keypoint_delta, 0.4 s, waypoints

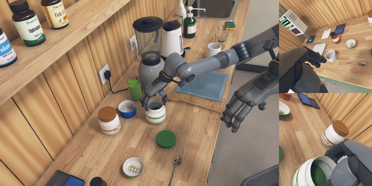R -9 718 745, 0 100 0, -98 0 -19, 69, tips 16 6 124, 28 91 125, 6 91 124, -13 40 61. L 243 486 440, 0 100 0, 94 0 35, 96, tips 17 13 122, 29 -106 123, 6 -107 125, -18 -107 121. Camera 1721, -7 65 76, 99 11 0

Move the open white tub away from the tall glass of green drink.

R526455478485500498514500504t504541492i498478499m500478497r500501497 L500500500
